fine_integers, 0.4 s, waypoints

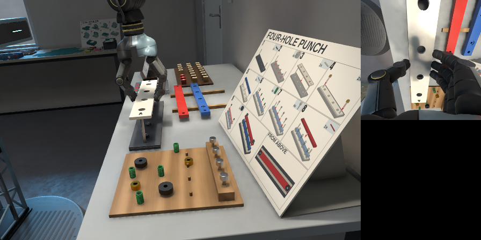R 611 -1 105, 5 1 -100, 100 6 5, 50, tips 0 -38 175, 30 35 178, 0 35 178, -30 36 178. Base. Camera 768 -801 360, -7 91 -40, 100 4 -8
61071,-121,10521,21353,22577,629,5007,0,-3799,17540,3034,3490,17824,0,3537,17773,-3034,3563,17786,0,0,0

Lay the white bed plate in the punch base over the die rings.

61086,-125,9875,21354,22575,637,3527,0,-1236,16760,3034,1996,17504,0,2245,17475,-3034,2176,17486,3,0,2
